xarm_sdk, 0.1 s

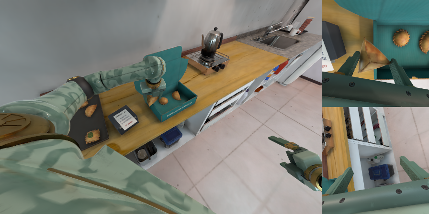R 453 -318 107, 71 19 -68, -39 -70 -61, 110. L 453 269 134, 13 16 -98, 75 -66 -1, 70. Base. Head 28 50. Camera 109 36 552, 57 30 -77, 47 -88 0
right.set_servo_cartesian([453.0, -317.7, 106.9, -138.1, -24.9, -49.6])
right.set_gripper_position(850)
left.set_servo_cartesian([453.0, 268.9, 134.5, -179.4, -12.0, 48.4])
left.set_gripper_position(542)
base.move(0.0, 0.0, 0.0)
head.move(28.0, 49.9)

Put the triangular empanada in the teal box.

right.set_servo_cartesian([452.9, -317.7, 106.9, -138.1, -24.9, -49.6])
left.set_servo_cartesian([485.9, 225.4, 126.1, -180.8, -9.9, 47.7])
left.set_gripper_position(526)
base.move(0.1, 0.0, 0.0)
